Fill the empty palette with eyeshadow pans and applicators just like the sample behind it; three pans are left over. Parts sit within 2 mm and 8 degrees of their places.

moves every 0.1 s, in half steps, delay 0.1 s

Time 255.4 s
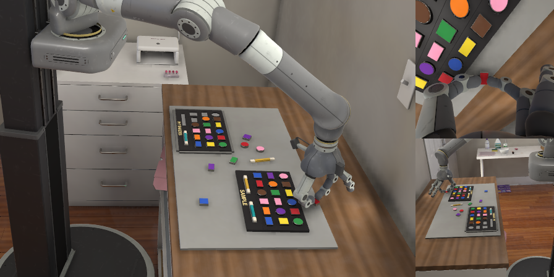C531 R592718539504600504576495564011t500481658i530617664m500514660r470615664e504600554

R470476535500506500500i500498502r500496503
R452482557500510500500r500495503e479426494
R440488573500512500500e479424499
R435494581500512500500e482426510
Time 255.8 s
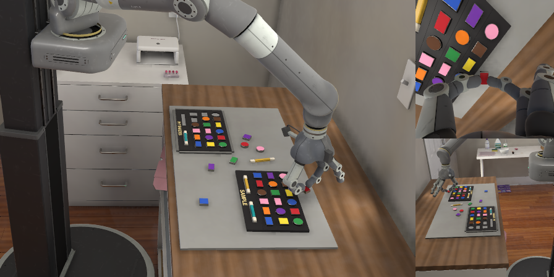C531 R582714550505600503580494559011t500481658i530613667m500514660r470609668e500585553

R433498583501514501500e488436519
R433500583501514501500e492442526
R433500583500514503500e495446534
R433500583500514503500
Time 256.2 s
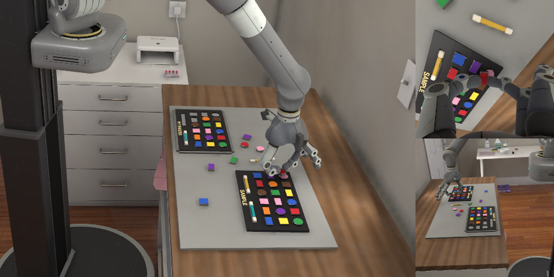C531 R567713568505600502586495550011t500481658i530613667m500514660r470608669e498571559

R435500581501512501500
R436500580501512501500
R435500581501514501500
R435500581500514500500
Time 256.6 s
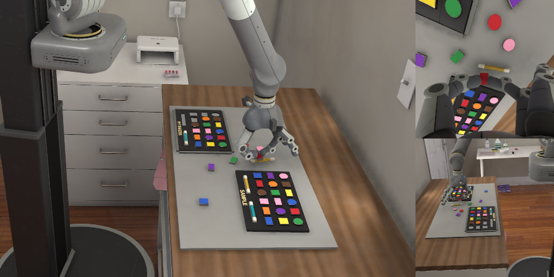C531 R553714586505600502591494541011t500481658i530613667m500514660r470608669e498561570

R433500583499514501500
R433498583500514503500
R435500581501512501500
R435500581501512501500
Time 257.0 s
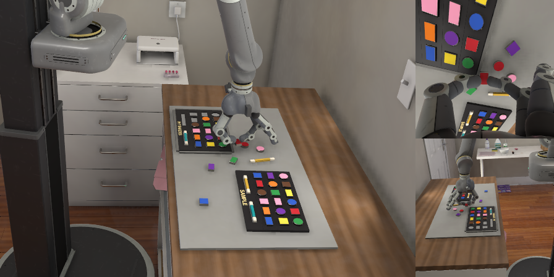C531 R538713604505600502595495531011t500481658i530613667m500514660r470608669e499553588

R435500581500514503500
R435500581499514501500
R435500581500512500500
R435500581500512500500
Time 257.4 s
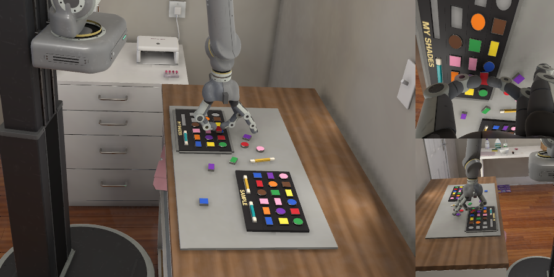C531 R523713622505600501598495521011t500481658i530613667m500515660r470608669e497549611

R435500578500514500500
R441504571500512500500
R452510560500510500500
R467514541
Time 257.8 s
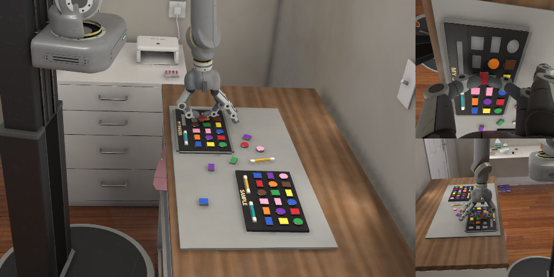C531 R511714637505600501599494512011t500481658i530613667m500514660r470608669e492548632

R481516523501504501500
R490512510
R497504503500500500500
hold
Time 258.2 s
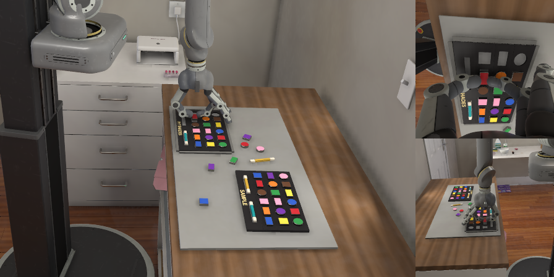C531 R508717640505600501599495510011t500481658i530613667m500514660r470608669e491550637

hold
R500504500
R500508500t500502499i500503497m500497499r500501500
R500510500i500504497r500503499
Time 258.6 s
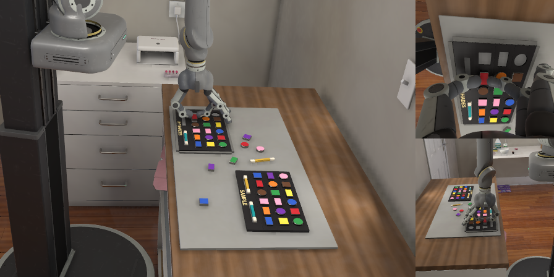C531 R508718640505600501599495510011t500481658i530613667m500515660r470608669e492551637

R500508500i500505496m500498499r500504498
Ri500506495r500505497
Rt500501499i500505496r500504497
Ri500505496r500504497
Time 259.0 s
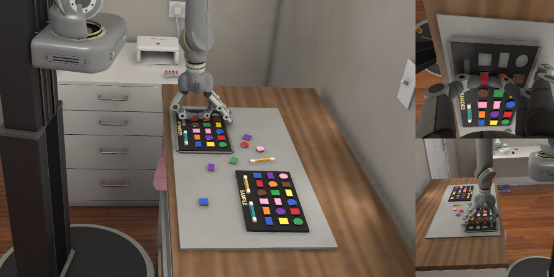C531 R508719640505600501599495510011t500481658i530615666m500515660r470614666e492552638

Ri500506495r500503497
Ri500503497m500499499r500502498
R499502499t500501500i500499500m500499500r500500501
Rt500499500i500498501m500501500r500498502
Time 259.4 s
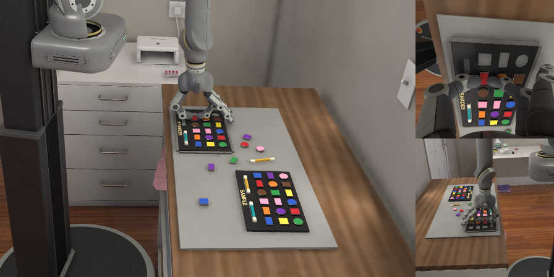C531 R508719640505600501599495510011t500481658i530615665m500515660r470617663e492552638

R500498500t500498500m500502500
R500494500t500497500m500503500
R500486500t500499500i500507495m500503500r500504497
R503480497t500498500i500510492m500504500r500507494
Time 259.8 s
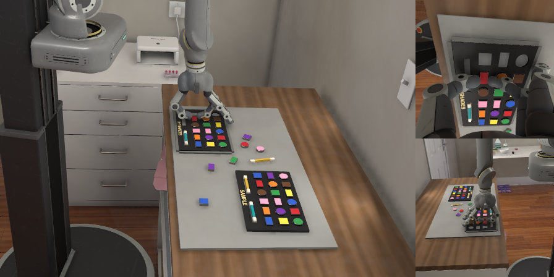C531 R508717640505600501599495510015t500479658i530611668m500517660r470615665e492550637

R519478485500498500500t500494500i500508494m500508500r500508493
R539478470500496500500i500505496r500506495
R562484454500494500500i500505496r500504496
R580490441500494500500i500505496r500503498
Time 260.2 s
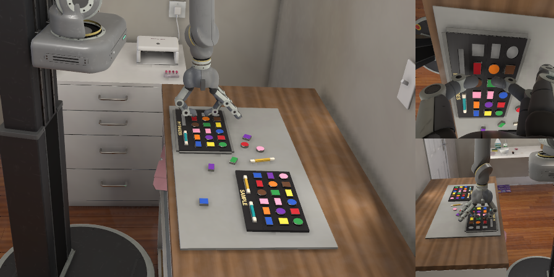C531 R516713635506600500599494513027t500474658i530618663m500524660r470623658e493547626

R587496436500492500500i500505496
R588498435500492500500i500505495
R586500435500492500500i500504496
R586500435501492499500e518528405
